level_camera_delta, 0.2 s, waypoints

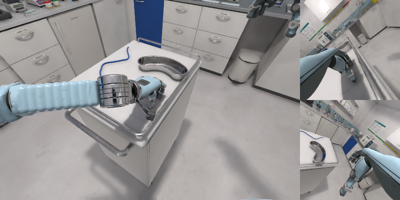R 325 137 406, 0 100 0, -21 0 98, 108, tips 16 23 126, 25 155 127, 7 155 127, -11 156 122, -28 156 103. L 15 403 352, 1 100 1, -51 1 -86, 48, tips 16 -57 128, 25 -121 127, 6 -121 127, -11 -122 122, -28 -125 106. Camera 1335, 0 75 66, 100 0 0

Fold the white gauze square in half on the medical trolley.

R500500501 L499506499499500501488t500495499i500505500m500505500r500505500l500505500
